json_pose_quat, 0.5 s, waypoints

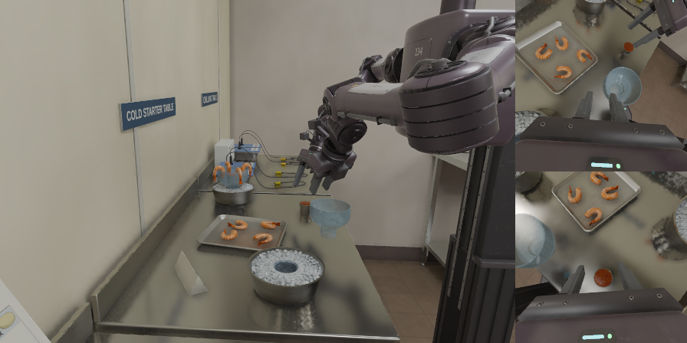R 358 -247 104, 35 35 -87, 71 -70 0, 62. L 339 12 178, 16 -53 -83, -85 -50 15, 30. Base. Camera 453 862 435, 6 -97 -25, -100 -6 2
{"right": {"position": [0.358, -0.247, 0.104], "rotation": [0.100, -0.892, -0.372, -0.236], "gripper": 0.062}, "left": {"position": [0.339, 0.012, 0.178], "rotation": [0.204, 0.840, -0.457, 0.209], "gripper": 0.030}, "base": [0.000, 0.000, 0.000]}

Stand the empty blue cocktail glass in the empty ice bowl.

{"right": {"position": [0.346, -0.261, 0.071], "rotation": [0.077, -0.915, -0.338, -0.207]}, "left": {"position": [0.342, -0.051, 0.135], "rotation": [0.136, 0.834, -0.479, 0.238]}}
